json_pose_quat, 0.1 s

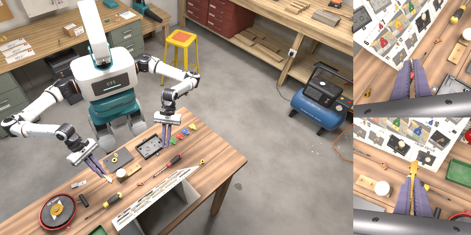R 573 -214 1078, 51 26 -82, 46 -89 1, 7. L 570 116 1078, 45 -35 -82, -61 -79 0, 9. Base. Camera 1193 -157 2103, -57 31 -77, 48 88 0
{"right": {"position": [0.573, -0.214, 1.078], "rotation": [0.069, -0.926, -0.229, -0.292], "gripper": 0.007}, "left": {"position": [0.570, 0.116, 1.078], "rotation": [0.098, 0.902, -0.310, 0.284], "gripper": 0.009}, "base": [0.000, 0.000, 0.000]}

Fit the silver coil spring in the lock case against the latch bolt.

{"right": {"position": [0.573, -0.214, 1.079], "rotation": [0.069, -0.926, -0.229, -0.293], "gripper": 0.000}, "left": {"position": [0.570, 0.115, 1.078], "rotation": [0.097, 0.902, -0.310, 0.283], "gripper": 0.000}, "base": [0.000, 0.000, 0.065]}
